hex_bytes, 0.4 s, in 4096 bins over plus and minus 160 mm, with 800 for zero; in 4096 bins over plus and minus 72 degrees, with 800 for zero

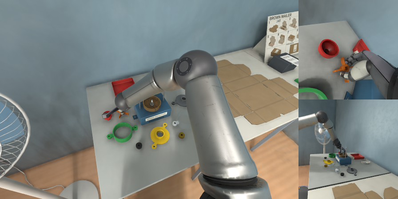R -140 565 433, 0 100 0, -37 0 93, 19, tips 12 22 104, 19 53 106, 6 55 105, -8 36 47. Base. Head -22 48. Camera 581, 0 74 67, 100 0 0

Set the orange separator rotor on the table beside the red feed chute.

8008008008008008009387FE7908027FF8847FF7FE86D8018007F3834800800800800800
